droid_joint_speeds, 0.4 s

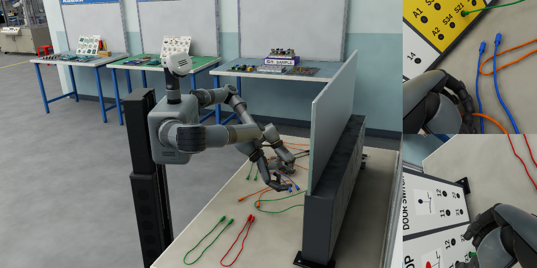R joints 96 84 -95 130 -129 76 54, 543 -237 204, 97 4 -23, -17 -55 -82, 36, tips 17 20 123, 26 73 125, 6 73 125, -13 40 67. L joints 50 75 -79 119 42 -34 44, 538 173 1, 0 1 -100, -83 56 0, 0, tips 18 -40 107, 24 -52 108, 6 -45 63, -14 -43 57. Torso joints 661. Base. Camera 492 -1497 921, -20 90 -39, 98 19 -6

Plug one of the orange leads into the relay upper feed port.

[0.00, 0.00, 0.00, 0.00, 0.00, 0.00, 0.00, 0.62, 0.000, 0.000, 0.000, 0.000, 0.000, 0.000, 0.000, 0.000, 0.000, 0.000, 0.000, 0.000, 0.00, 0.00, 0.00, 0.00, 0.00, 0.00, 0.00, 0.81, -0.003, 0.066, 0.015, 0.007, -0.069, 0.011, 0.000, 0.002, 0.019, -0.001, 0.001, 0.016, 0.000, 0.000, 0.000, 0.000]
